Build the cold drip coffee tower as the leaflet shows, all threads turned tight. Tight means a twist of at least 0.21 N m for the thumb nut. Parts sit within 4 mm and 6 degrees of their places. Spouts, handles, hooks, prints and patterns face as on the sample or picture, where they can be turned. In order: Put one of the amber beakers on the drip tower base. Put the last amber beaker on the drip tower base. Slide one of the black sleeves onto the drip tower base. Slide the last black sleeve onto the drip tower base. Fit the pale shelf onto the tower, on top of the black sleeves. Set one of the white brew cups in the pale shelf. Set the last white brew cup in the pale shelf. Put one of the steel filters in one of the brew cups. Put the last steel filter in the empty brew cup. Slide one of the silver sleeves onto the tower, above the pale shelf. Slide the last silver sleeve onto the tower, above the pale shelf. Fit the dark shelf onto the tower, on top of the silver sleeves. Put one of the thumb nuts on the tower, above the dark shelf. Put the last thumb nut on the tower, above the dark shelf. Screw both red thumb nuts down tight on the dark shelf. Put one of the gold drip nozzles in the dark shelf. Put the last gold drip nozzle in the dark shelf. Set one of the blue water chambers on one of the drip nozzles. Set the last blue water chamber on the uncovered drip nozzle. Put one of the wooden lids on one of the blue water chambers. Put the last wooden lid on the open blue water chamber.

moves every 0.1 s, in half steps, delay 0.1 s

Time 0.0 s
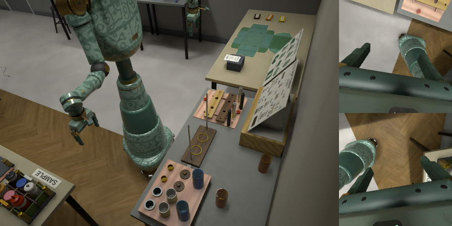C545 R375706432500600500459500409110e387662503 L514687625501600500459500409110e470625683

hold
R502490499500502500500
R508476498500504500500
R517452494500508500500
R524426490500512500500
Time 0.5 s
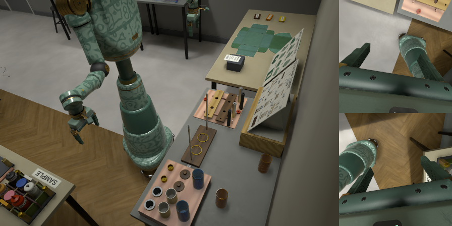C545 R377700431500600500456500410110e386662502 L514687625501600500459500409110e470625682

R528418488500514500500e489492470
R528422488500516500500e563476464
R526426489500518500500e634452460
R528418493502522499500e660420453
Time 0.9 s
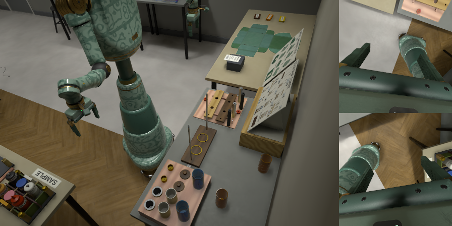C545 R382685429500600499447499415110e391659496 L514686625501600500459500409110e470625682

R527406496503524501500e655392447
R521398501503524501500e631376450
R511394504503524501500e605368454
R499394507501524502500e580364458
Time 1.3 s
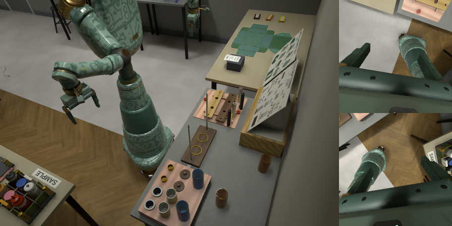C545 R388661428501600499431500428110e428631483 L514687625501600500459500409110e470625682

R491394509501524502500e556374465
R484396513501526502500
R478398518501526502500
R471400521501524502500
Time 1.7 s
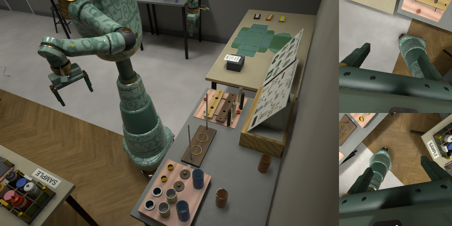C545 R385641431500600499419500441110e435611478 L514687625501600500459500409110e470625682

R466400521501524502500 L498498501
R468412521503518501500
R470428520502512499500
R478460513500508500500
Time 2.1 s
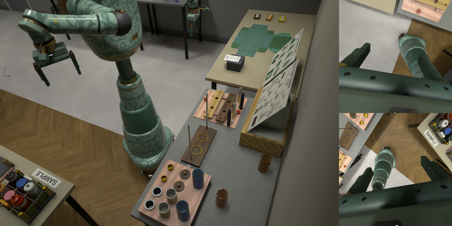C545 R378621435500600499411500454110e437591473 L514687625501600500459500409110e470625682

R487496506
R495508503
hold
hold
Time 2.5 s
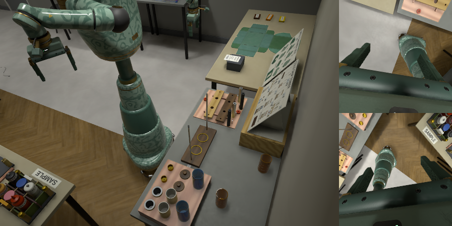C545 R376619437500600499410500456110e436587471 L514687625501600500459500409110e470625683

hold
hold
B503497504
B508493509
B512490514
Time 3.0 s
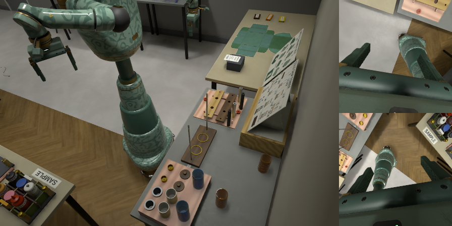C545 R377619436500600499410500456110e436587471 L514686625501600500460500408110e470625682

B515487518
R503502496 B519484523
B523481527
B526479529
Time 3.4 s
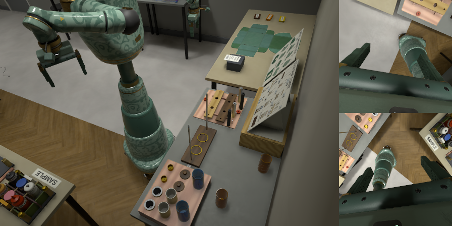C545 R393619425500600499414500449110e450587464 L515686623501600500467500406110e467625677

B527477532
B529476534
B530475535
B531475535
